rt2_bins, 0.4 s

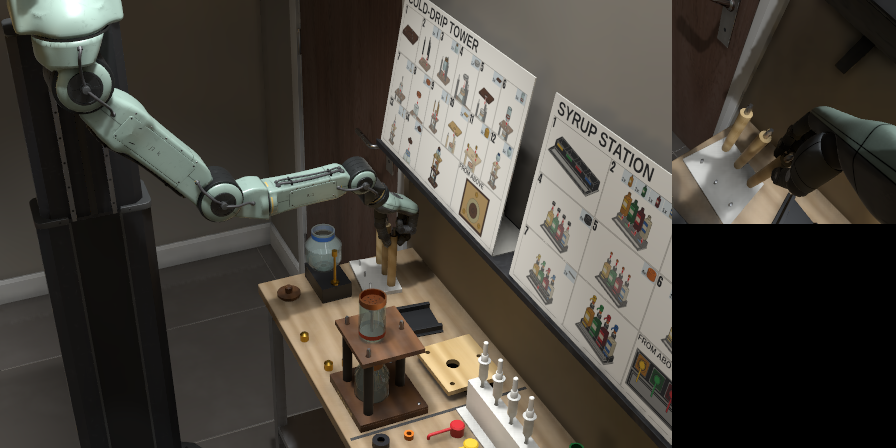R 2 705 152, 0 0 -100, -22 98 0, 13, tips 20 39 148, 31 72 150, 8 69 150, -13 48 74. Base. Camera 1899 -165 1520, -79 30 -54, 36 93 -1

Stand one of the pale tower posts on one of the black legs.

0 128 128 137 128 128 128 255 128 129 127 127 127 127 128 128 128 128 129 124 128 128 128
